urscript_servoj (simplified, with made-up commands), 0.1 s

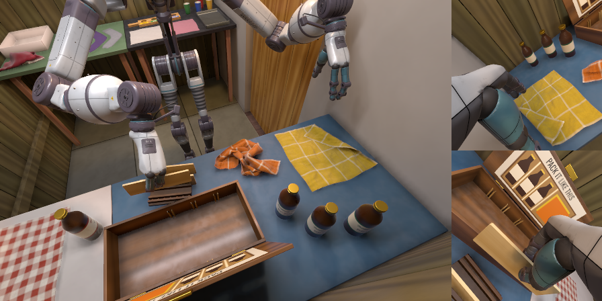R joints 67 30 -57 99 21 -90 38, 776 -119 172, 4 -31 -95, 99 11 1, 1, tips 22 45 153, 31 66 154, 5 65 155. L joints 18 45 22 115 49 -91 4, 569 540 241, 0 0 -100, -100 0 0, 119, tips 21 13 152, 30 -130 154, 6 -130 154. Torso joints 539. Base. Camera 1138 54 717, -61 10 -79, 23 97 -6
right: servoj([1.1652, 0.5154, -0.9976, 1.7230, 0.3685, -1.5722, 0.6615])
right: rq_move(253)
right: set_thumb([0.022, 0.045, 0.153])
right: set_index([0.031, 0.066, 0.154])
right: set_middle([0.005, 0.065, 0.155])
left: servoj([0.3227, 0.7932, 0.3883, 2.0099, 0.8638, -1.5875, 0.0625])
left: rq_move(0)
left: set_thumb([0.021, 0.013, 0.152])
left: set_index([0.030, -0.130, 0.154])
left: set_middle([0.006, -0.130, 0.154])
set_torso([0.539])
set_base([0.000, 0.000, 0.0000])

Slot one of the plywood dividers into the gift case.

right: servoj([1.1754, 0.5403, -0.9953, 1.7052, 0.4363, -1.4392, 0.5207])
right: rq_move(255)
right: set_thumb([0.023, 0.058, 0.148])
right: set_index([0.030, 0.057, 0.151])
right: set_middle([0.006, 0.061, 0.152])
left: servoj([0.3232, 0.7936, 0.3891, 2.0108, 0.8642, -1.5880, 0.0629])
